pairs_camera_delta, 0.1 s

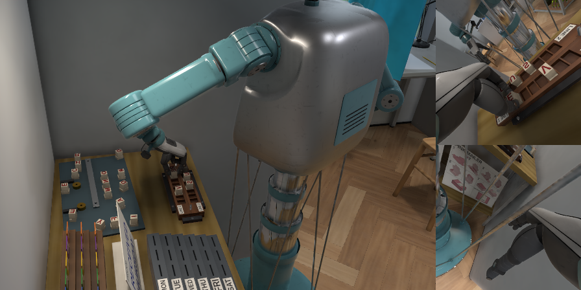R 220 49 1598, 8 85 52, -99 2 12, 96, tips 15 -12 123, 21 106 124, 4 106 125. L -145 87 1394, -9 78 62, -95 12 -30, 7, tips 16 -31 124, 16 -60 125, 7 -45 63. Base. Camera 869, 7 -85 -53

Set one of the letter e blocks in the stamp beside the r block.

L: position x=+0 y=+3 z=+2 grip=-7 thumb thumb_x=+1 thumb_y=-15 thumb_z=-4 index index_x=+1 index_y=+15 index_z=-5 middle middle_x=+0 middle_y=+0 middle_z=+0 | base forward=+0 left=+0 turn_left=+0.0
